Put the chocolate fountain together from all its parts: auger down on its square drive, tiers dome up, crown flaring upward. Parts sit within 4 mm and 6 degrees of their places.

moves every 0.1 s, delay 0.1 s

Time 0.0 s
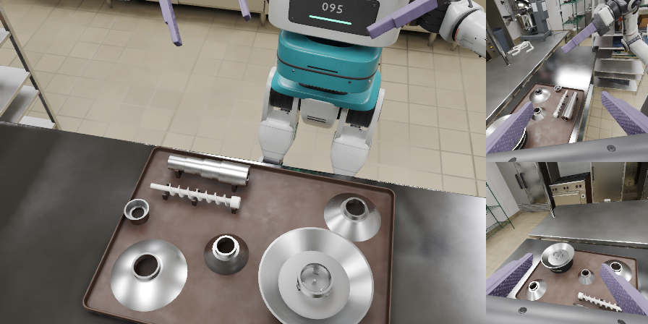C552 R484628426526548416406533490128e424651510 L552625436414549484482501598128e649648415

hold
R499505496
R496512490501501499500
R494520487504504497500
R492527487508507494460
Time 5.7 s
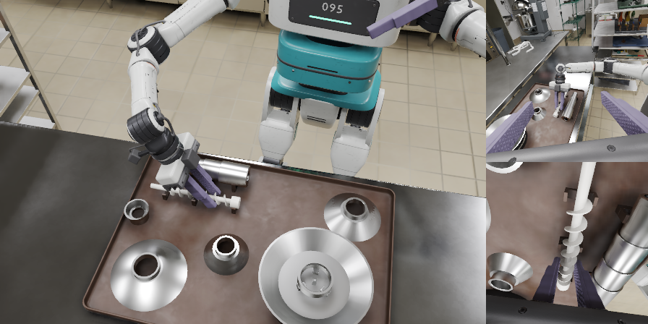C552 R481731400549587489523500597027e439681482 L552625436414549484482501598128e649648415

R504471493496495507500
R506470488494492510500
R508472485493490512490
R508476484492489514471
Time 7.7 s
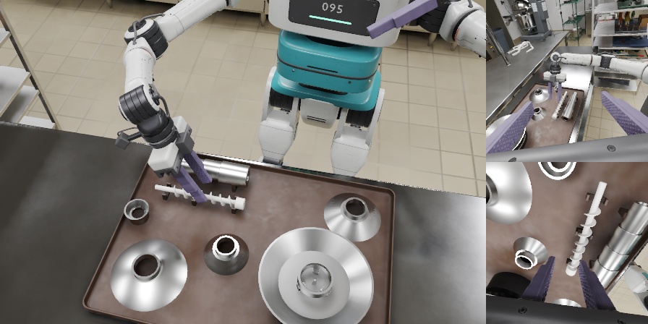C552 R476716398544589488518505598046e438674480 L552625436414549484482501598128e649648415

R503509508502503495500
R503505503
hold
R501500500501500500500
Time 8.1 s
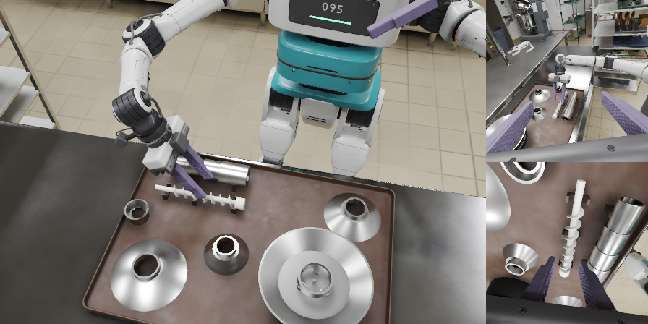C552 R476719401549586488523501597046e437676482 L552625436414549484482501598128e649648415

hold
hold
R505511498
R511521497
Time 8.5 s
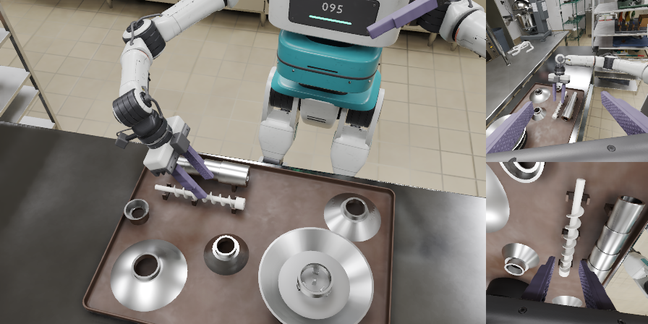C552 R477719401549586488523500597046e437676482 L552625436414549484482501598128e649648415

R514525497
R513523497
R510518498
R507513498
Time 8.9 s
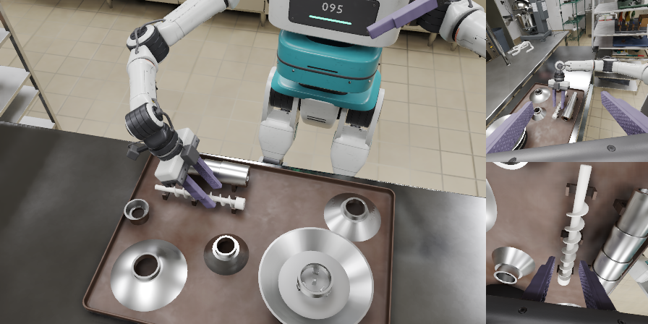C552 R483729399549586489523499597046e439681481 L552625436414549484482501598128e649647415

R503507499
hold
hold
R500499500500500500463
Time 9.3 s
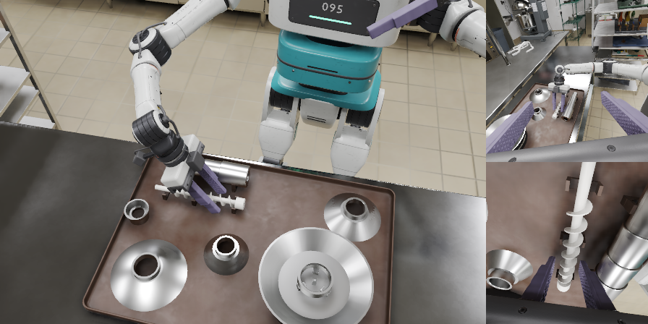C552 R484732399549587489523500597046e440682481 L552625436414549484482501598128e649648415

hold
hold
hold
hold
hold
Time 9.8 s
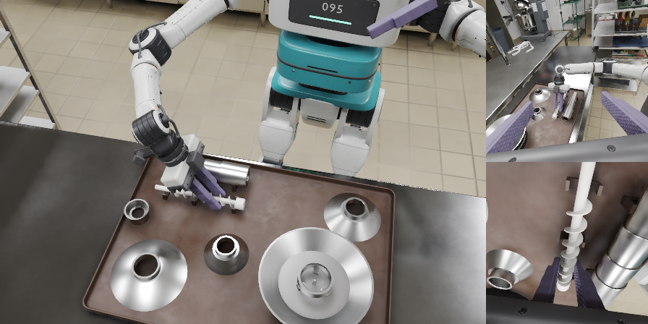C552 R484732399549587489523500597027e440682481 L552625436414549484482501598128e649648415

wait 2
R500489499499499501500
R501478498499498502500
R502471493497496506500
R504470489494492510500
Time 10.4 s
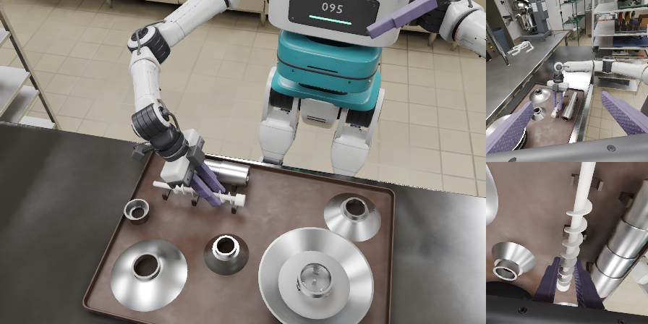C552 R484724398545588488520503598027e440678478 L552625436414549484482501598128e649648415

R505472486493490513500
R506476484492489514500
R508478483492489514500
R509479482492490514500
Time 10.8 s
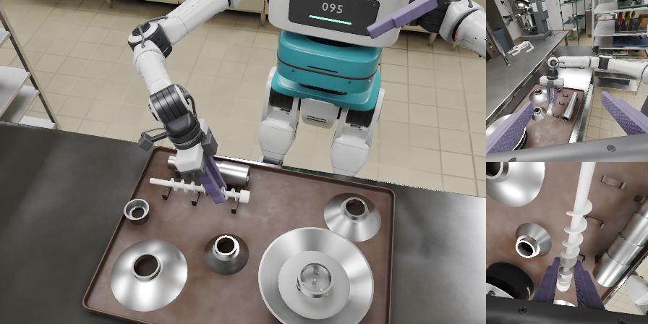C552 R487713391529594484502517599027e444670470 L552625436414549484482501598128e649647415

R509480481492490514500
R510481481492489514500
R511481480492489514500
R512482479492490514500
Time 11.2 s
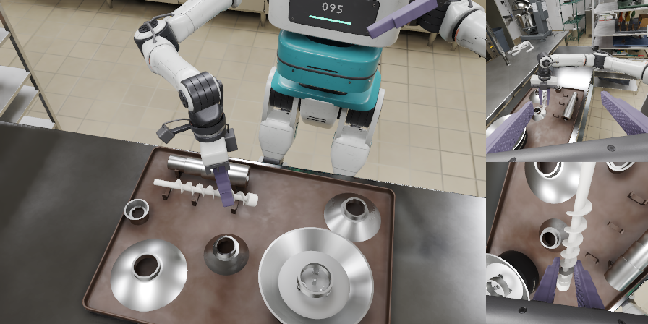C552 R491704382512596476481526595027e451662463 L552625436414549484482501598128e649647415

R513483479492490514500
R513484479491489514500
R514484478491489513500
R516484478492489513500
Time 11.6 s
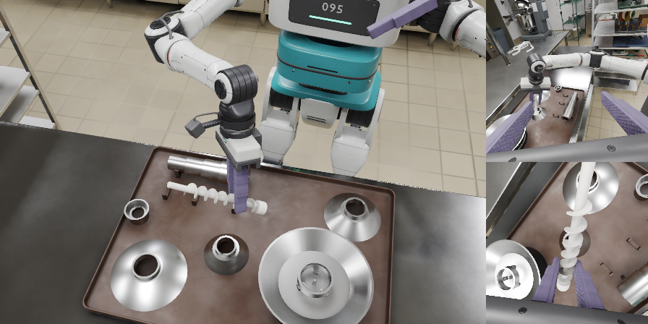C552 R497697373497593464460532586027e459656456 L552625436414549484482501598128e649647415

R516486479492489514500
R517487479492490514500
R518487478492490514500
R518487478492489514500
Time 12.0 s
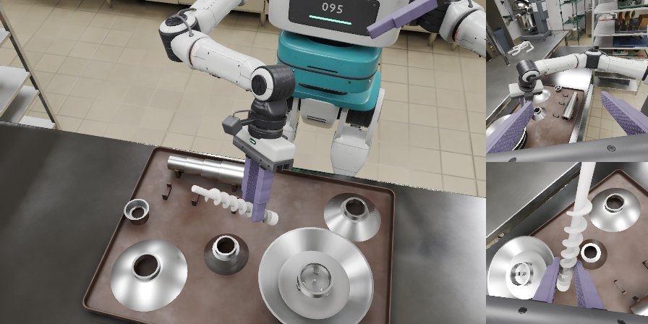C552 R505691363484586452440530575027e468651451 L552625436414549484482501598128e649647415

R519489479492489514500
R520490479492489513500
R522491479491489513500
R522492479491489514500
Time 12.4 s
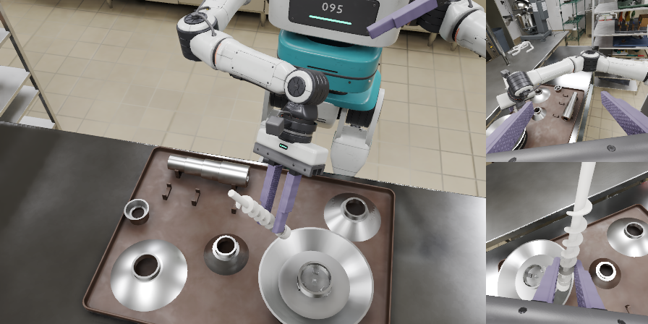C552 R513687354476576439423524560027e478648448 L552625436414549484482501598128e649647415

R523494480492489514500
R523495480492489513500
R524498481492489513500
R524501482492490514500
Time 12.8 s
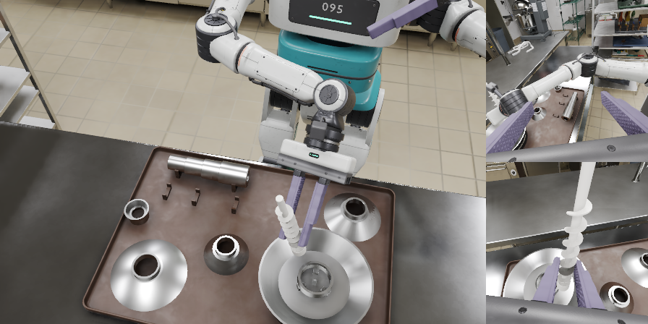C552 R524685345473562427411512544027e487647446 L552625436414549484482501598128e649647415

R524506483492490513500
R522511485493491510500
R515515491496494507500
R508516496498497503500
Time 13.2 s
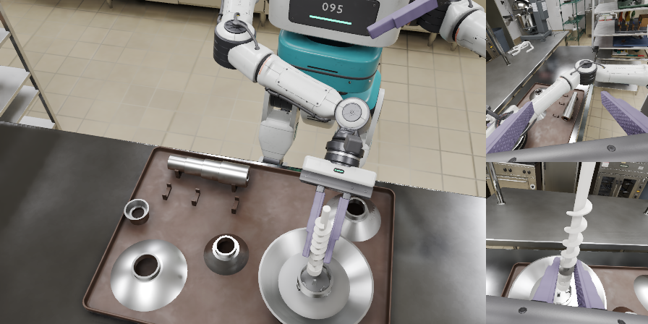C552 R532688339473551418405501532027e494650445 L552625436414549484482501598128e649647415

R503511499499499501500
hold
hold
hold
hold
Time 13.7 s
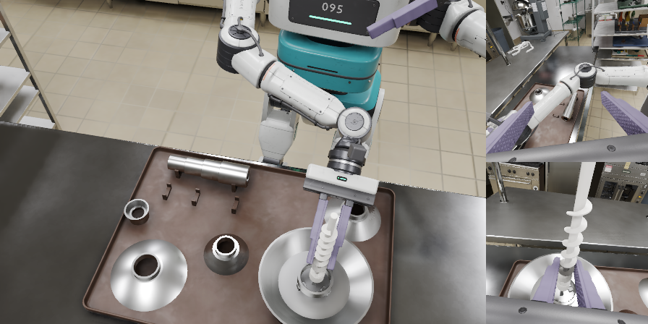C552 R533692339473549417405500531027e496653444 L552625436414549484482501598128e649648415

hold
R499499500
hold
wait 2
R501508501501500500500
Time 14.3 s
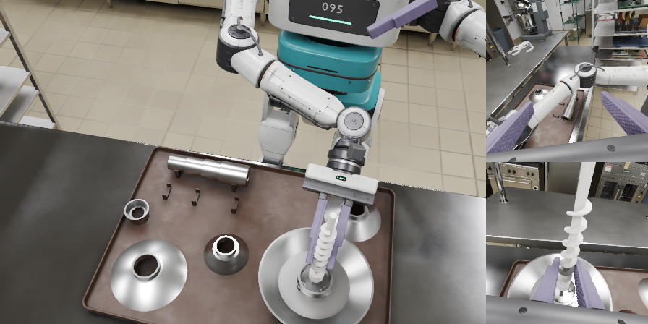C552 R533692339473549417405500531027e495653444 L552625436414549484482501598128e649648415

R501515501
R501516501
R500512501
R500510500
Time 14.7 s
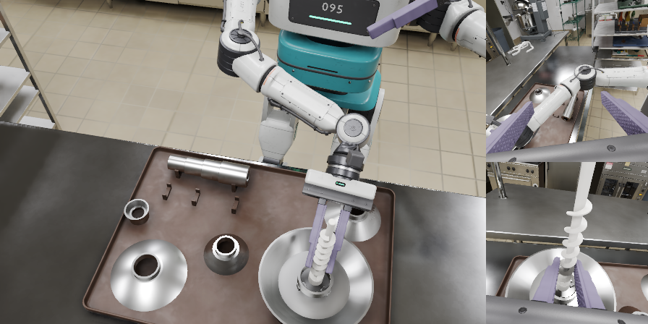C552 R533698339473550418405500531027e496656444 L552625436414549484482501598128e649648415

R500510500
R500510500
R500509500
R500505500501500500500
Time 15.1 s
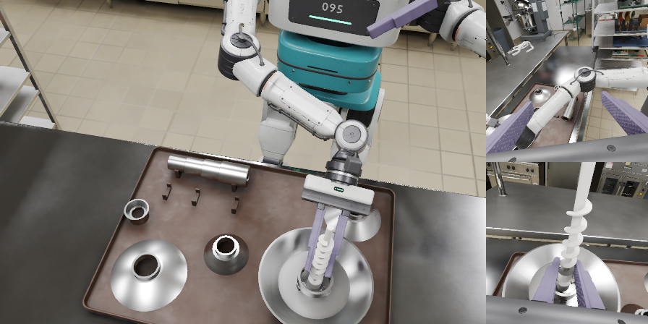C552 R533702339473550418405500531027e496658444 L552625436414549484482501598128e649648415

hold
hold
R500501500500499500540
R500501500500500500540
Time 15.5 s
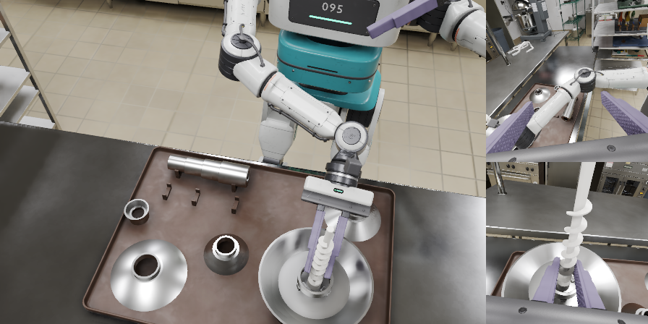C552 R533702339473550418405500530027e496658444 L552625436414549484482501598128e649648415

R500501500500500499540
R500501500501500500540
R500501500501500500540
R500500500500500500527
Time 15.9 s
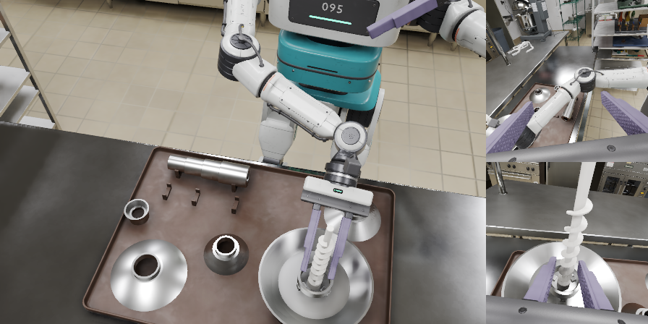C552 R533703339473551418405500531062e496658444 L552625436414549484482501598128e649648415

hold
hold
hold
hold
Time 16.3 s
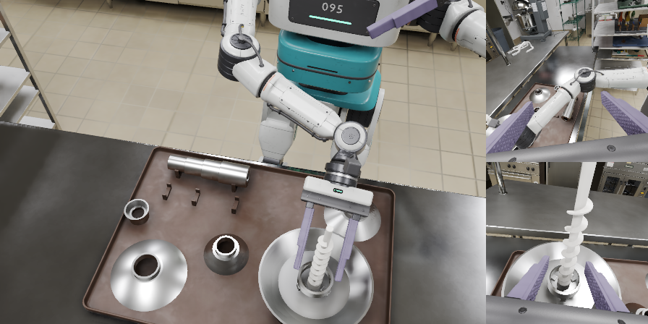C552 R533703339474551418405500530068e496658444 L552625436414549484482501598128e649648415

hold
hold
hold
hold
R502495508
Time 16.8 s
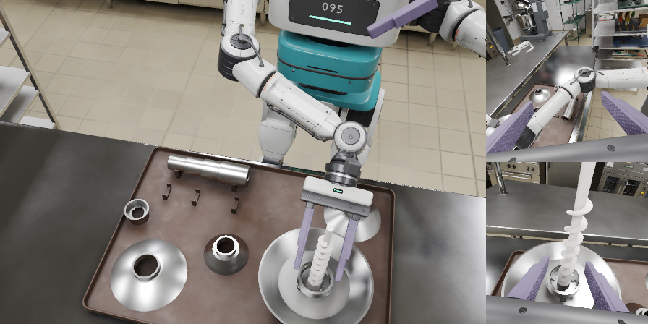C552 R533703339474551418405500531068e496658444 L552625436414549484482501598128e649648415

R504489518500501498500
R503485528502503494500
R499486534504506491500
R494490535506509488500
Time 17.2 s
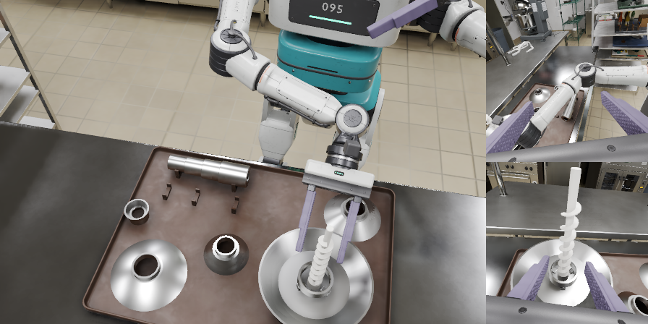C552 R534697350474555420406506535068e489654445 L552625436414549484482501598128e649648415

R489493534507510486500
R484496532507510485500
R481499530507510484500
R479501529507510484500
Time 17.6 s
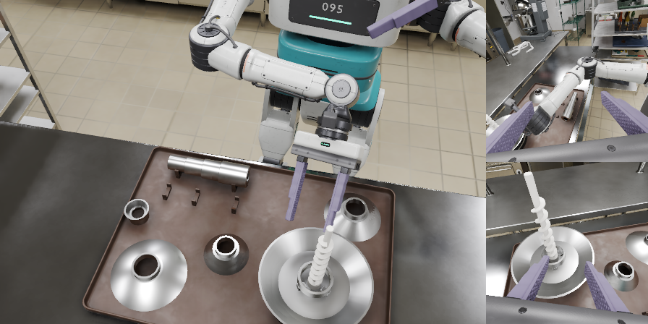C552 R528695364477567430416522549068e478654448 L552625436414549484482501598128e649648415

R478502528507510485500
R478503527507510485500e470503513
R477505527507510485500
R476505526507510485500
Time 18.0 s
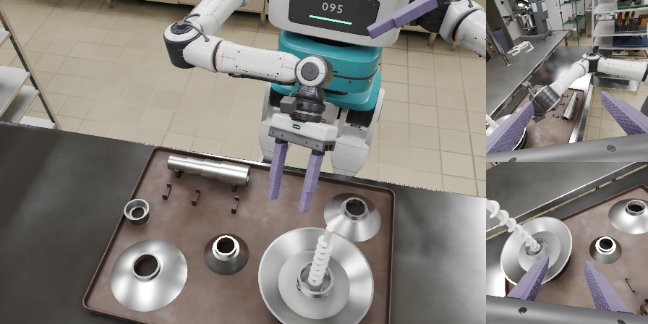C552 R518696376484578439431535563068e464656453 L552625436414549484482501598128e649648415

R476505525507510485500
R476505524507509486500
R477506524506509486500
R477507524506510485500
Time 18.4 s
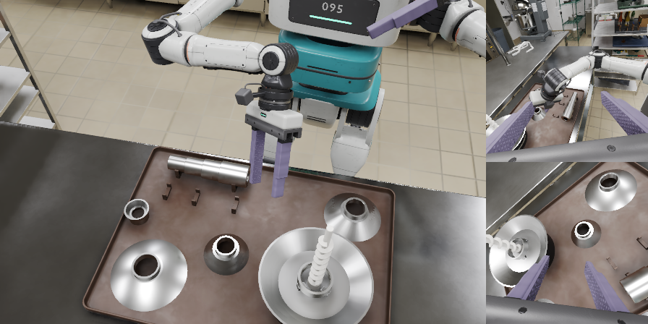C552 R508698387495586449449542575068e451661462 L552625436414549484482501598128e649648415

R476507524507510485500
R476506523507509486500
R477507523507509486500
R477508523506510485500
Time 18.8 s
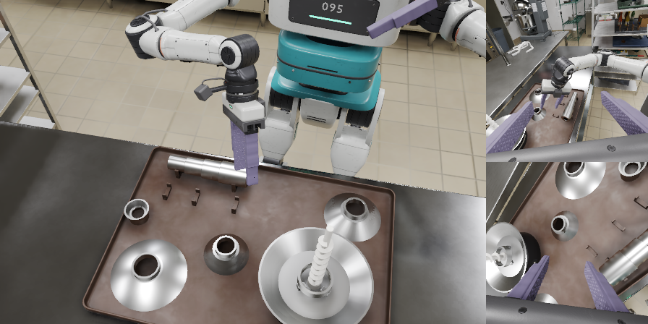C552 R497701398508590457471543585068e440666474 L552625436414549484482500598128e649648415

R477508523506510485500
R477508523507509485500
R477508522507509485500
R477508522506509486500
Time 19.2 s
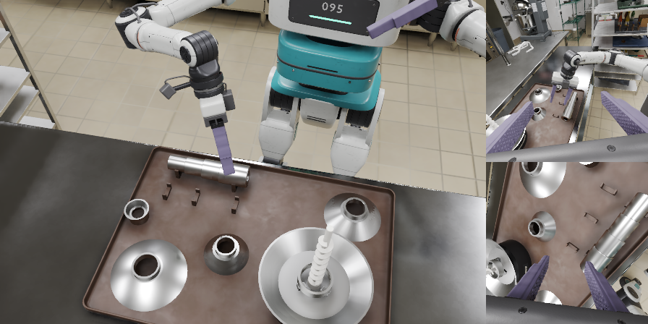C552 R487704408523590463494539592068e431670490 L552625436414549484482501598128e649648415

R478509523506509486500
R478510523507509485500
R478511522506509486500
R479512522505508488500
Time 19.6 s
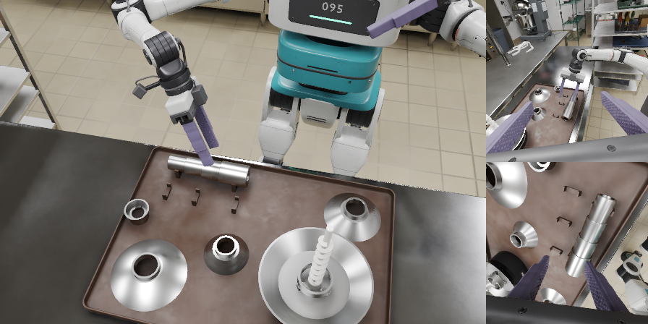C552 R477709418538586467515530594068e426671507 L552625436414549484482501598128e649648415

R481513521504506491500
R487513514503503495500
R495511507501501498500
R499507502
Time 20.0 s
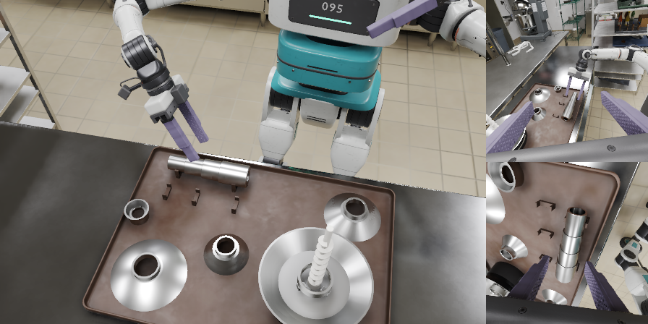C552 R472714424544584468523524594068e424671518 L552625436414549484482501598128e649648415

hold
hold
hold
R505508497
R509516494
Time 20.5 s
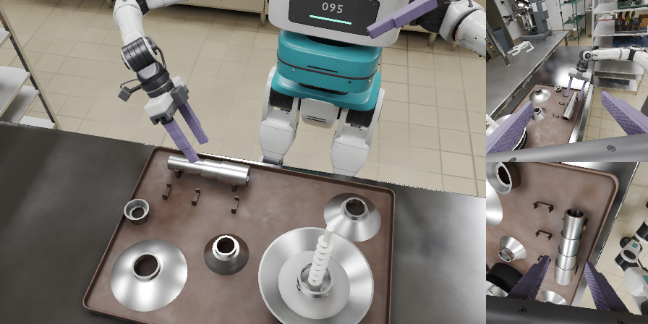C552 R472715424544584468523525594068e424671517 L552625436414549484482501598128e649647415

R512521492501500500500
R513522491
R511521492
R508517494
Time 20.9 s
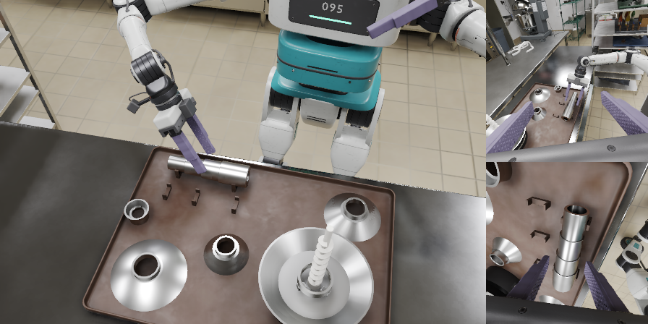C552 R477724421544584469522523595068e426676513 L552625436414549484482501598128e649647415

R506512496
R505509497
R503505498
R501502499
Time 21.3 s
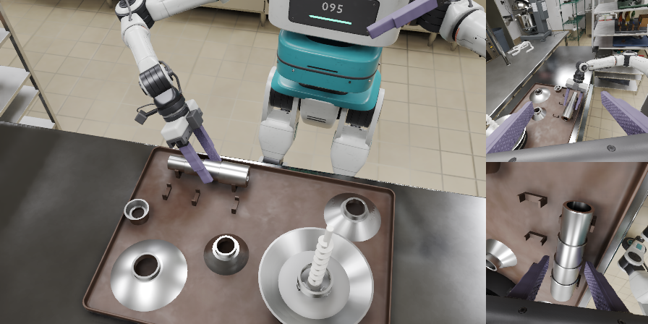C552 R480729419544584469523524595068e427678511 L552625436414549484482501598128e649647415

hold
R500500500500500500461
hold
hold
hold
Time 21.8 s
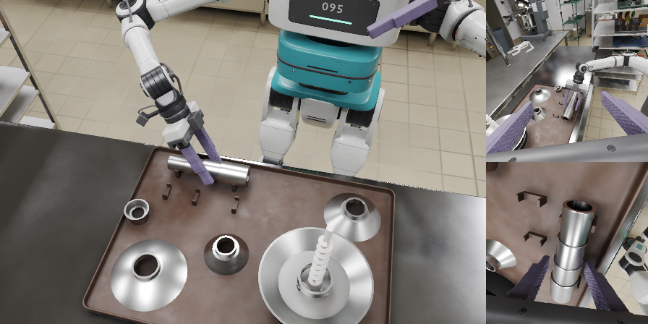C552 R480729419544584468523524594050e427678511 L552625436414549484482501598128e649647415

hold
hold
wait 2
R500489500
R501477498499499501500e498490495
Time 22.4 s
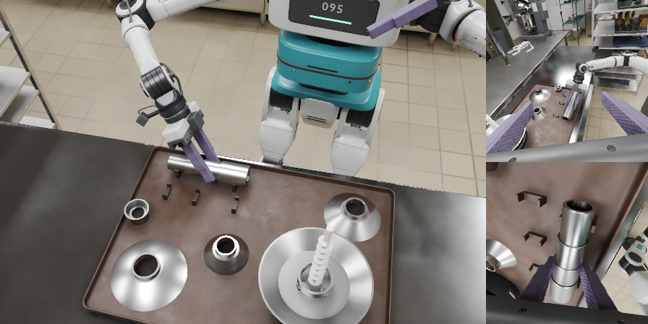C552 R480728419544584469523523595048e427678511 L552625436414549484482501598128e649648415

R505465493497496504500
R509460489495494508500
R512461484493492511500
R514466482493490512500
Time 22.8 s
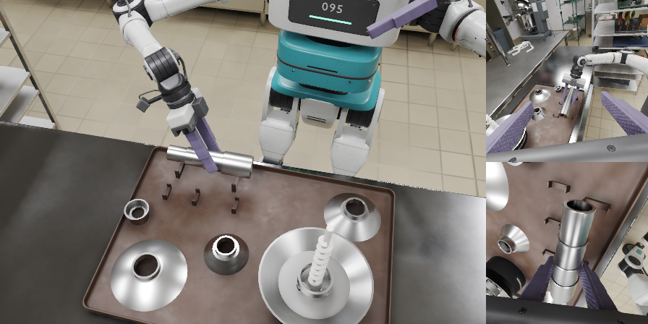C552 R483712414536587466511532594048e427673502 L552625436414549484482501598128e649647415

R515469480492489513500
R515471478492489513500
R516471478492489513500
R516471478492490513500
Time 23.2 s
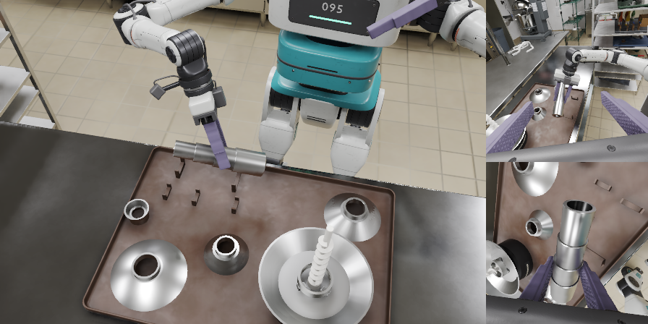C552 R490700405524589462488542590048e432668487 L552625436414549484481501598128e649647415

R516472477492490513500
R516472476492489513500
R516472476491489513500
R516472476491489513500
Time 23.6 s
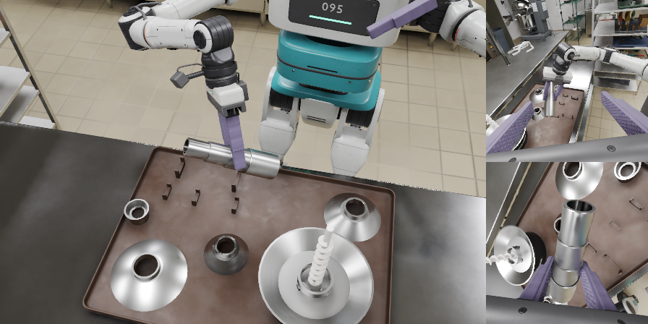C552 R497688394512588454464547581048e440661473 L552625436414549484481501598128e649647415

R516472476492490513500
R516472475492490513500
R516472475492489514500
R516472475492489514500
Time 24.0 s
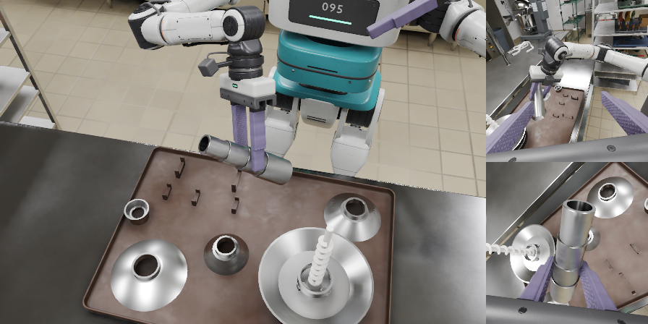C552 R504676383502584445442546568048e450651463 L552625436414549484481501598128e649647415

R517472475491489513500
R517472475491489513500
R517472474492490513500
R517471474492490513500
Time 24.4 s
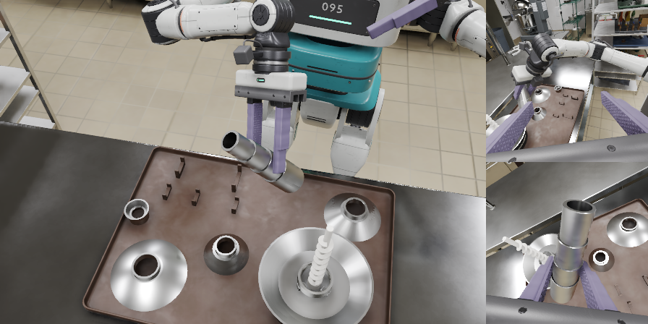C552 R511664372495576436423539551048e460643457 L552625436414549484481501598128e649647415

R518472474491489513500
R518472474491489513500
R517472474492489513500
R518472474492489514500
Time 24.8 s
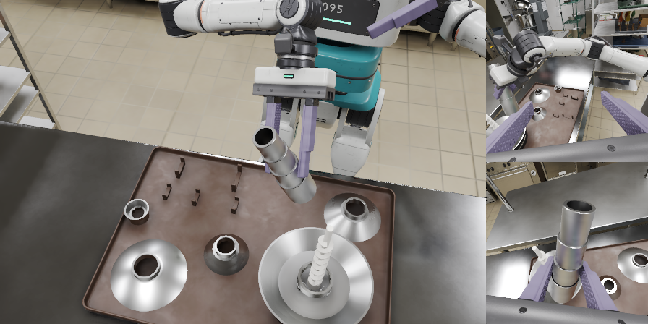C552 R519652360492567426410526534048e470636453 L552625436414549484481501598128e649647415

R518473474491489514500
R518473473491489513500
R519474472492490513500
R519476472493490512500
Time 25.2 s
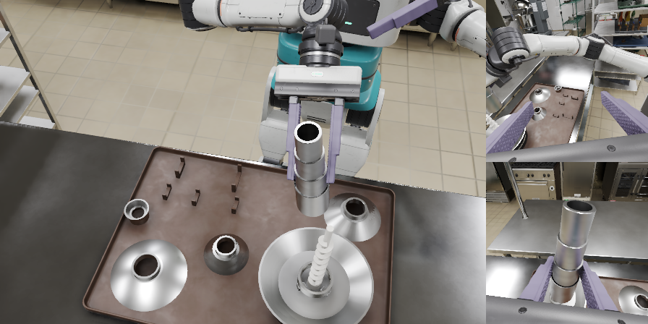C552 R527641348491556418402509516048e481630451 L552625436414549484481501598128e649647415

R518481475494492509500
R514488480496496505500
R509498487497498502500
R505506494
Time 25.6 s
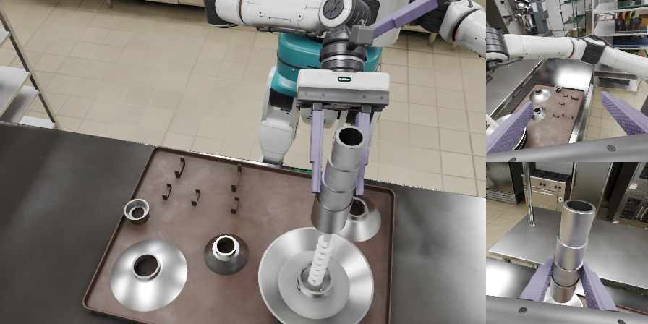C552 R533636339493550414400500508048e491629450 L552625436414549484481501598128e649647415

R501506498
hold
hold
hold
R499509500
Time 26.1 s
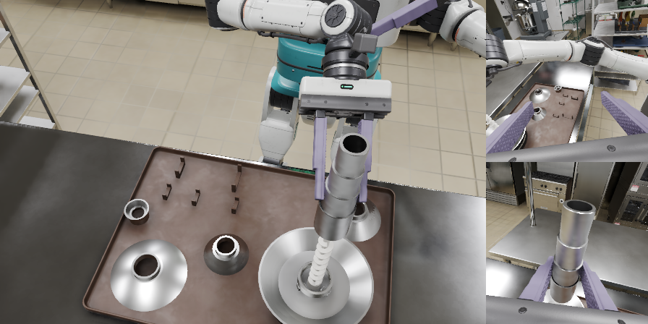C552 R534637339493550414400500508048e491630449 L552625436414549484482501598128e649647415

R499519501
R500523501
R501522501
R501517500
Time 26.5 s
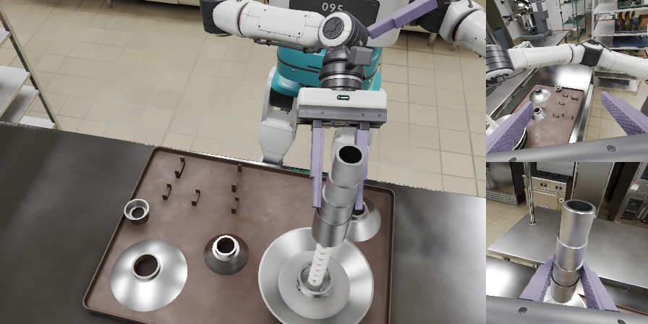C552 R534645339493550413400500508048e487634448 L552625436414549484482501598128e649648415

R500513500
R499515501
R500519501
R500522500
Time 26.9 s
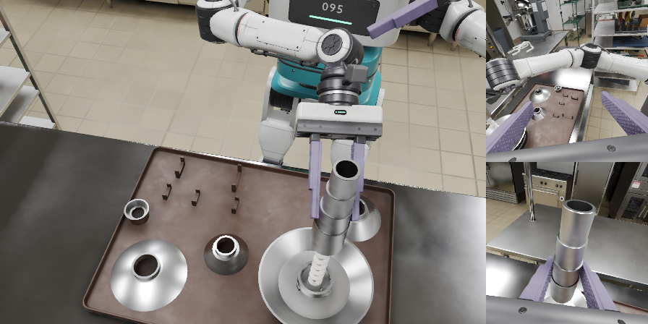C552 R534653339493550413400500508048e485638448 L552625436414549484482501598128e649648415

R500524500
R500525500
R500525501
R500525501
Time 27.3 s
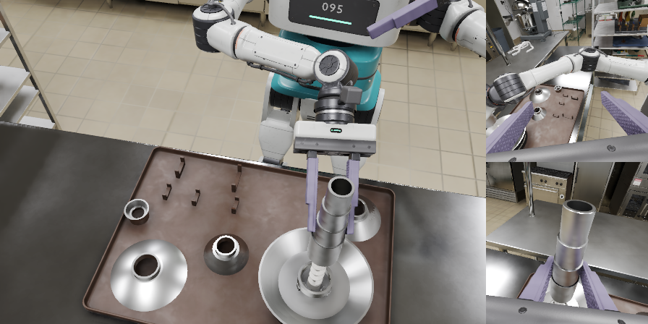C552 R534662338493550413400500508048e484642447 L552625436414549484482501598128e649647415

R500525500
R500525500
R500525500
R500525501
